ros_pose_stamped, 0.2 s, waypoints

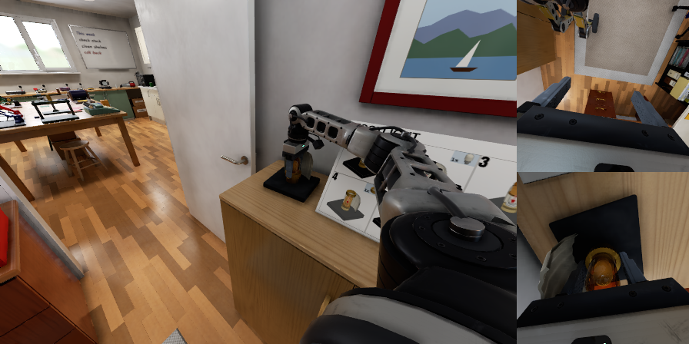R 419 -582 65, 1 0 -100, -10 100 0, 59. L 226 335 408, 0 0 -100, 0 100 0, 110. Base. Head -46 30. Camera 103 -65 401, 60 -62 -50, -72 -70 0
right_pose: {position: {x: 0.4187, y: -0.5821, z: 0.0649}, orientation: {x: -0.048, y: 0.999, z: -0.001, w: 0.004}}
right_gripper: {position: 0.0586}
left_pose: {position: {x: 0.2257, y: 0.3353, z: 0.4083}, orientation: {x: 0.000, y: 1.000, z: 0.000, w: 0.000}}
left_gripper: {position: 0.1100}
base: {forward: 0.0000, left: 0.0000, turn_left: 0.000}
head: {pan: -0.800, tilt: 0.524}

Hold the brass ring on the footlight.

right_pose: {position: {x: 0.4188, y: -0.5822, z: 0.0659}, orientation: {x: -0.048, y: 0.999, z: -0.001, w: 0.004}}
right_gripper: {position: 0.0451}
left_pose: {position: {x: 0.2256, y: 0.3354, z: 0.4084}, orientation: {x: 0.000, y: 1.000, z: 0.000, w: 0.000}}
base: {forward: -0.0001, left: 0.0000, turn_left: 0.000}
